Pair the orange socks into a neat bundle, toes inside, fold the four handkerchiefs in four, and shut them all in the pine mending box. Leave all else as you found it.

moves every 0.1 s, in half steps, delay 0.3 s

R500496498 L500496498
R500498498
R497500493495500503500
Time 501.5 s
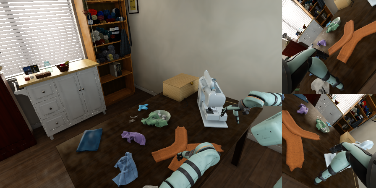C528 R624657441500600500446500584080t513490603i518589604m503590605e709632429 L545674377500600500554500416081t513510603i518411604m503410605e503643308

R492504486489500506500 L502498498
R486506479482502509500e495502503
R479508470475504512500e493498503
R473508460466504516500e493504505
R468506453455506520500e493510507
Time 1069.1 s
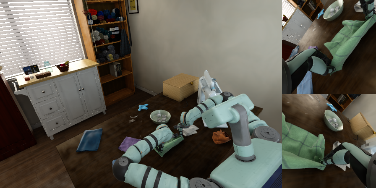C528 R556699455502598483493517598000t515534606i519543606m503541606e627635463 L516697421511598481547478415000t515467604i517455604m504457602e473643353

R516518479496502501500 L517524475494500497500
R516516481496502501500 L515522474494500497500
R514514482496502499500 L514518478494500497500
R508508489 L509510487
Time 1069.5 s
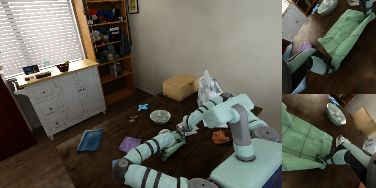C528 R559705450502598479495522597000t515534606i519543606m503541606e627637463 L520703415513596476547473416000t515467604i517455604m504457602e472646353

hold
hold
R502496498
hold
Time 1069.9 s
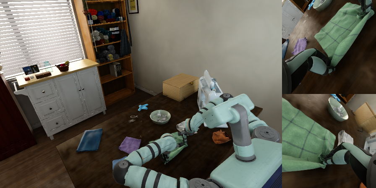C528 R561708447501597476496524597000t515534606i519543606m503541606e628639463 L523708411515595473547469417000t515467604i517455604m504457602e472648353

hold
hold
L500496498
hold
L500498498
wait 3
R508498491498498500500 L505496495498500500500
R516498483496496499500 L507498493
R518498479496494499500 L509498494498500500500
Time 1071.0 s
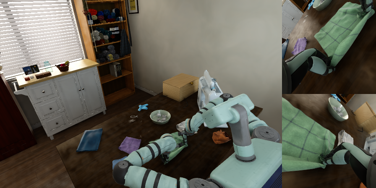C528 R561708447501597476496524597000t515534606i519543606m503541606e628639463 L523708411515595473546469417000t515467604i517455604m504457602e472648353

R519498475494492499500 L510498492
R521498476494492499500 L510498492498500498500
R521500478494492499500 L510498492
R519500477494492499500 L509498494498500500500
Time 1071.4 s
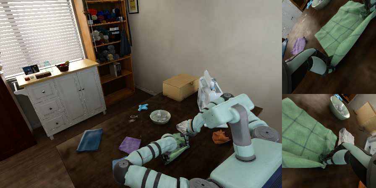C528 R564708443503596474493526596000t515534606i519543606m503541606e629639464 L524708410516595471546467418000t515467604i517455604m504457602e472648353

R516498481496494499500 L507498495498500500500
R510498490 L505496497
L503496496
hold
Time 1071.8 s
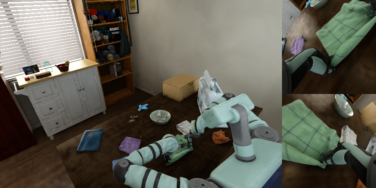C528 R568709438505595470487530594000t515534606i519543606m503541606e632639464 L526708408517594470546466418000t515467604i517455604m504457602e473648354

hold
R502496498 Lt498505500i500494501m500493503
R505496497t498505498i499499499m500502499 L503498496t497512500i500487501m500487503
Rt498492499i500512501m500512500 Lt497519500i500480501m500483502
R505496497t499487499i499517500m500522501 L503496494t499512500i500488500
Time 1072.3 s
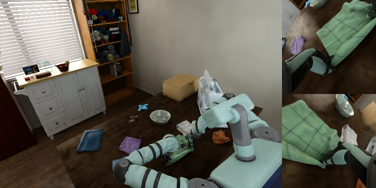C528 R569709438505595470487531594000t515534606i519543606m503541606e632639464 L526708408517594470546466418000t515467604i517455604m504457602e473647354

R507496497t500483498i499518500m500516500 Lt500505500i500495500
R507496497t500487499i500513499m500511499 L501496496t501500500i500501500
R507496497t500493499i500506498 L501496494
Ri500501499
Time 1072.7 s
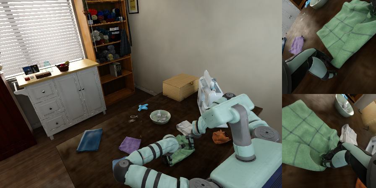C528 R570708437505595470487531594009t513529605i518551608m503551606e633639464 L526708407517594470546466418029t512482604i517438605m503441605e473647354

R505496497 L503496496
R505494497 L503498496
hold
L500496498
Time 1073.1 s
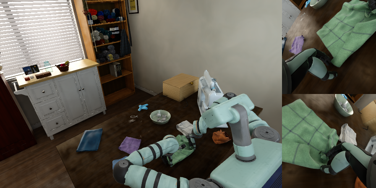C528 R571708437505595470487531594032t513517604i518562605m503562605e634638464 L526708407517594470546466418030t513482604i517439605m503439605e472647353

L500496498
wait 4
R500498498
hold
hold
R507484505502496502500 L496484497502500502500
R512472511504494503500 L491470496504500503500
